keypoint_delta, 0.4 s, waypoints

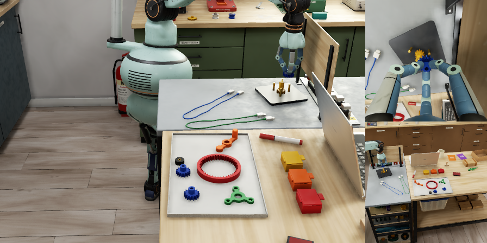R 399 634 1558, 1 100 -1, 80 -1 -60, 11, tips 0 -14 146, 13 7 147, -11 7 146. Base. Camera 1621, 0 48 88, 100 0 0

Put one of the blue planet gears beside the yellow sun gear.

R506521507518500491499499504t501509496i481492489m514495493 B500500500
